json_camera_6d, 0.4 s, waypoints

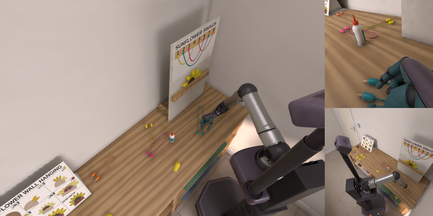R 324 153 1465, -20 97 13, -96 -22 18, 16, tips 15 25 125, 15 68 125, 6 44 74, -10 40 66, -21 39 60. Base. Camera 2096, -1 -62 -79
{"arm": {"position": [0.324, 0.153, 1.465], "rotation": [-0.203, 0.089, -0.975, -0.958, -0.222, 0.179], "gripper": 0.016, "thumb": [0.015, 0.025, 0.125], "index": [0.015, 0.068, 0.125], "middle": [0.006, 0.044, 0.074], "ring": [-0.010, 0.040, 0.066], "little": [-0.021, 0.039, 0.060]}, "base": [0.000, 0.000, 0.000]}

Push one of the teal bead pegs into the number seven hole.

{"arm": {"position": [0.312, 0.177, 1.466], "rotation": [-0.210, 0.096, -0.973, -0.956, -0.230, 0.184], "gripper": 0.016, "thumb": [0.015, 0.025, 0.125], "index": [0.014, 0.068, 0.125], "middle": [0.006, 0.044, 0.075], "ring": [-0.010, 0.041, 0.066], "little": [-0.021, 0.039, 0.060]}, "base": [0.000, 0.000, 0.000]}
